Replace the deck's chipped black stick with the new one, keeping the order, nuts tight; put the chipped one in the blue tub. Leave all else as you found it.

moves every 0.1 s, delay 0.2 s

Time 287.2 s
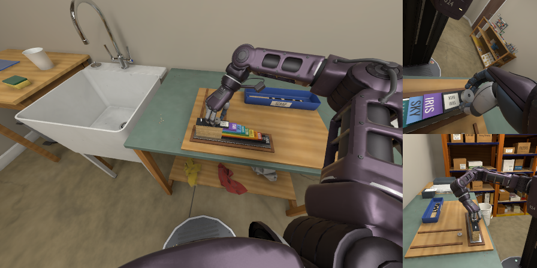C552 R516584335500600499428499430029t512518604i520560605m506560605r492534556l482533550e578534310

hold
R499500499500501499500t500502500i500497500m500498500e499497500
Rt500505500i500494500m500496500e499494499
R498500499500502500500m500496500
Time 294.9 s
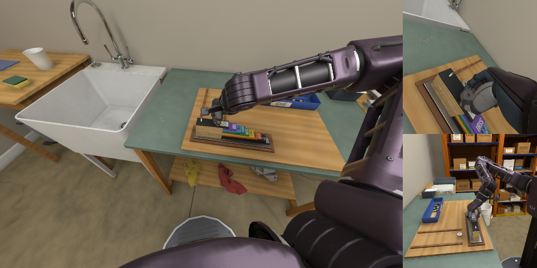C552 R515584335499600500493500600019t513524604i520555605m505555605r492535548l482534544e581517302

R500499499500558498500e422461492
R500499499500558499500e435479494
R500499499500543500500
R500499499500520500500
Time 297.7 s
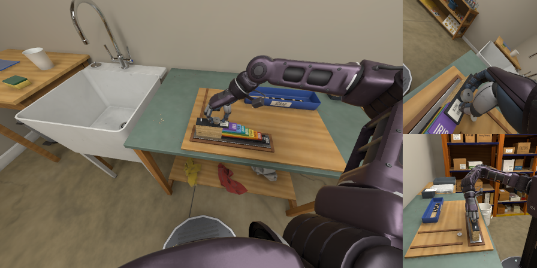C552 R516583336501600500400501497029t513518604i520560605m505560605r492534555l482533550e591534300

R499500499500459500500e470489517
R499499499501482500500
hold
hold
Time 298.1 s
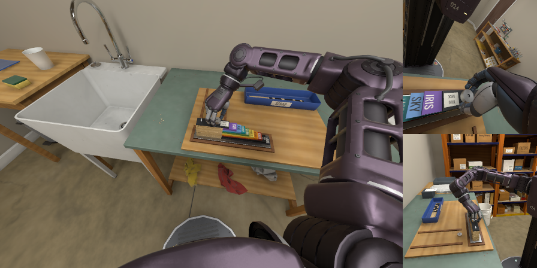C552 R516584335500600499428500430029t513518604i520560605m505560605r492534555l482533550e579534310

Rt500502500i500498500m500498500
R498500499t500505500i500496500m500495500e499494499
R498500499500502500500i500496500
R499499499500505500500t500504500i500496500m500496500
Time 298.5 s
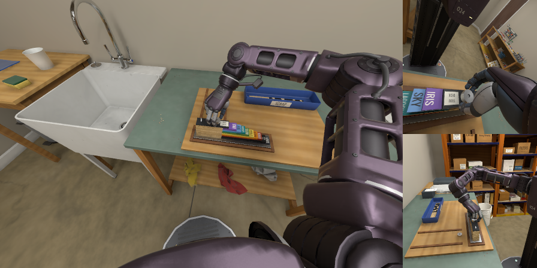C552 R516584335500600500431500428028t513519604i520559605m505559605r492534555l482533550e577533310

R499499499500512500500t500502500i500499500m500499500
R499499499500520500500t501508498i500497499m500497498r500500499l500500498
R499500499500536500500t502514496i499495498m499494497r500500497
R500500499500549500500t502515496l501500498e530490475
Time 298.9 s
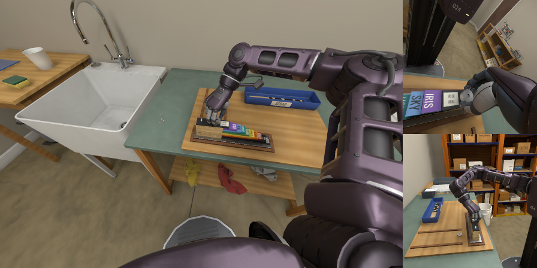C552 R515584336500600500422500437022t512521605i520556605m506556605r492534555l482533550e581532308

R500499498501554500500i499494498m500493498l501501498
R499499499501554500500i499493498m500493498r500500498
R498499499500548500500r500500498l500500498e509474481
R499499499500541500500r500500498l500500498
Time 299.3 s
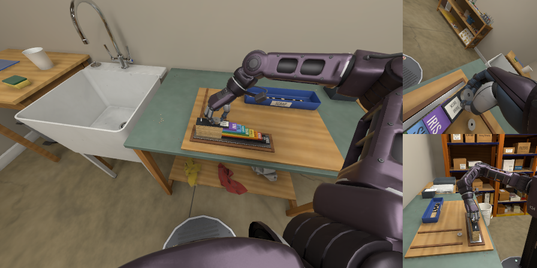C552 R516584336501600500400501492019t512524604i520555605m505555605r492534552l483533548e589528300

R499499499500537500500e496475491
R499499498500537500500r500500498l500500498e498492497
R499499499500538501500e499508504
R499499500500541501500e498515510
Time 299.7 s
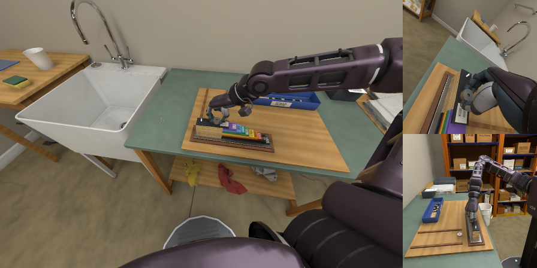C552 R516584336501600500415501553019t512524604i520555605m505555605r492534550l482534545e591518294

R499499500500547500500t504513496r499501499l500501499e488508517
R499499500500554500500e470492522
R499499499500557500500e454476521
R499499499500557499500e439460515
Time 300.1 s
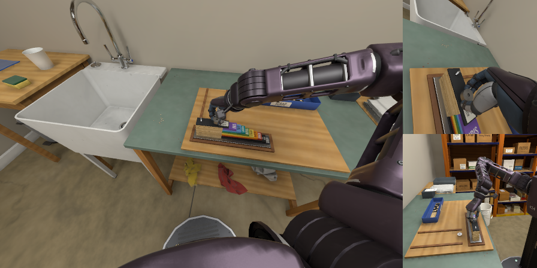C552 R515584336500600499460501592019t512524604i520555605m505555605r492534549l482534544e588521298

R499499499500557499500r500501499l500501499e427452505
R500499499500558498500e422454496
R501499499500558499500e425466491
R500498500500555499500e443485496
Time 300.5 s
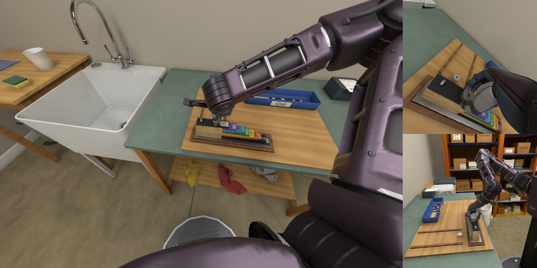C552 R515584335499600500540501592019t512524604i520555605m505555605r491535548l482535543e564506304

R500498499501537500500
R500499499
R500499499500502500500
hold
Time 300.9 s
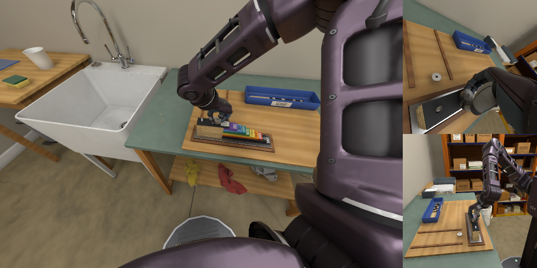C552 R516584336500600500591500541019t513523604i520555605m505555605r491535547l482535543e542498302

Rt502511497i499495499m500495498r500501500
R500499499500499500500t501504499i500498499m500498499r500501500
R500499499500497500500t500499500i500501500m500501500r500499500
R499498499500489500500t500497500i500503500m500503500r500499500
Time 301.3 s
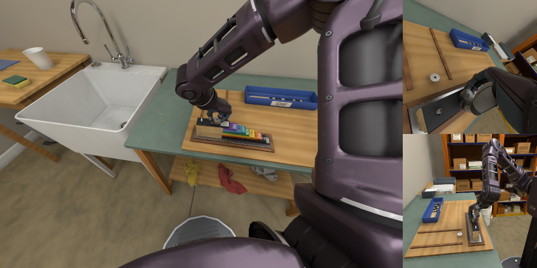C552 R516584336500600500592500539019t513523604i520555605m505554605r491536547l482535543e541498303

R499498499500479500500i500504500m500504500
R499498499500465500500t500498500e519493492
R500499499500452500500t500499500i500501500m500502500r500500501l500500501
R499500498500445500500i500501500m500502500r500500503l500499503e556512498
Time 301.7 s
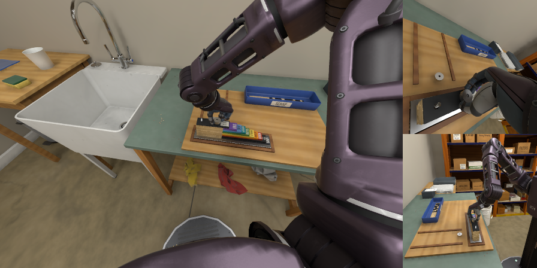C552 R516583336500600500581500559026t513520604i520558605m505558605r492535547l482535543e544497302

R499500498500443500500r500499503l500499502e576535504
R499500499500444500500r500499506l501498504e581551501
R500500500500444501500l500500503e575558493
R500500500500446501500e561554487
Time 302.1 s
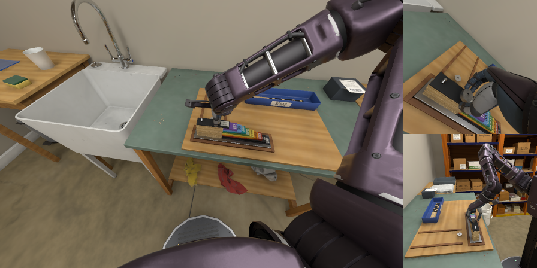C552 R515583335500600499513501599028t513519604i520559605m505560605r492534550l481534545e566502301

R500500500501448500500r500500502l500500501
R500500500500451500500l500500501
R499499500500454500500e515517493
R499499501500456501500l500500501e511525500
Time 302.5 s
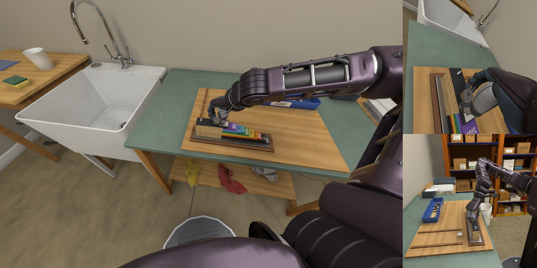C552 R516583335501600499432501574028t513519604i520559605m505560605r492534555l482534548e592523295

R500500501500456501500i500501501l501499502
R500500500500454500500
R498500499501451500500l501499500
R498500499501447500500l500499500
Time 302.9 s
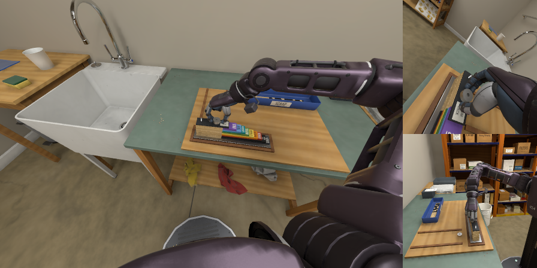C552 R516583336501600499403501526029t513519604i520560605m505560605r492534555l482533550e594530296

R499500499500444500500e471510526
R499500499500443500500e462497527
R498500499500457500500e468490519
R498499499500480500500l500501500
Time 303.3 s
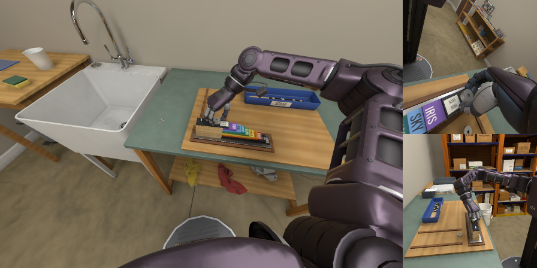C552 R516584335500600500419500441029t513519604i520560606m505560605r492534555l482532550e581536308

R500499499
hold
Ri499498500
Rt500504501i499494500m500496501
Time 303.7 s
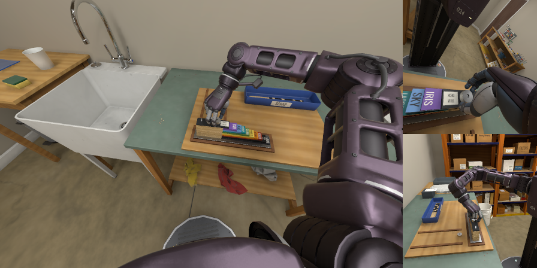C552 R516583336500600500431499428029t513519604i520560606m505560605r492534555l482533550e578534310

Ri500494500e499494499
R499500498500501500500t500505500m500495500
R499500498500503499500t500502499i500498499m500499499
R499500499500509500500t500507498i499497499m500498499r500500499l501500499
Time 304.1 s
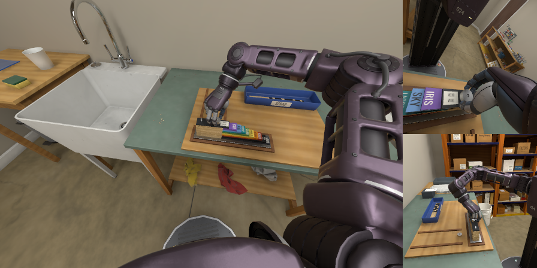C552 R516583336500600500431500428022t513521605i520556606m505557606r492534555l482533550e577533310

R499500499501516500500t501509498i499496499m500498499r500500497l501500498
R500499499501530500500t501507498i499497499e521494485
R499499499500545500500t502508498i499496499m500498499l500500498
R499499499500553500500t502509498i499495499m500497499r500500498l500500498
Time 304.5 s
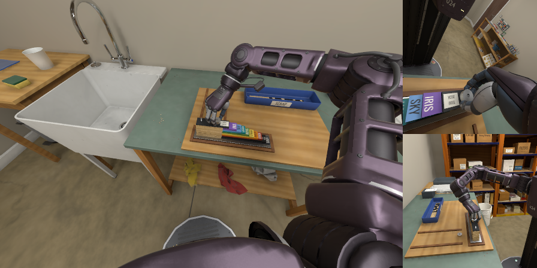C552 R515584336500600500419500442020t512523604i520555605m505556605r492534553l482533549e580532308

R499499499500555500500r500500498e523482474
R499499499500550500500t502511497i499493498m500495498r500500498l501500498
R499499499500543501500t502512497i499492498r500500498
R499499499500539501500m500494498r500500498l500500498
